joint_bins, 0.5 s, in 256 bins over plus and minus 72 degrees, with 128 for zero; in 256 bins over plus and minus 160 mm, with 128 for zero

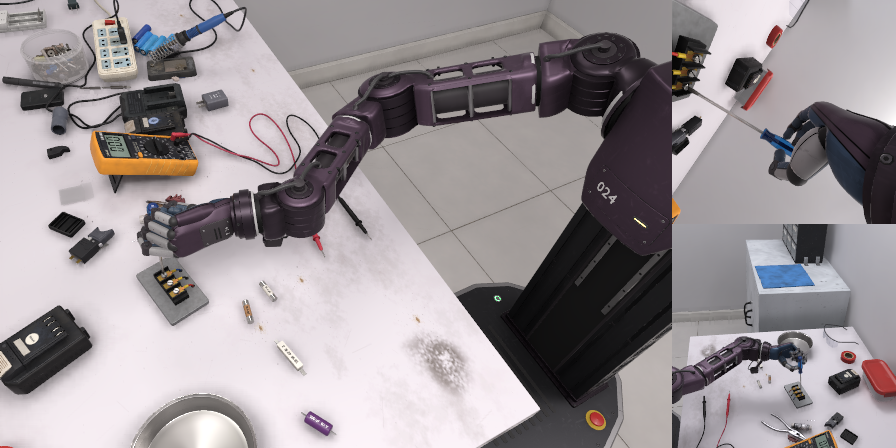R joints 68 36 -70 77 -14 -55 1, 725 -263 913, 59 -80 -10, 81 59 5, 8, tips 15 25 90, 15 55 91, 5 36 62, -8 34 55, -18 33 50. Torso joints 522. Camera 732 208 1437, -34 -54 -77, -88 46 7

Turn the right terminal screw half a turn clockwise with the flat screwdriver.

127 145 127 132 135 176 127 26 128 128 128 128 128 128 128 128 128 128 128 128 128 128 128 128
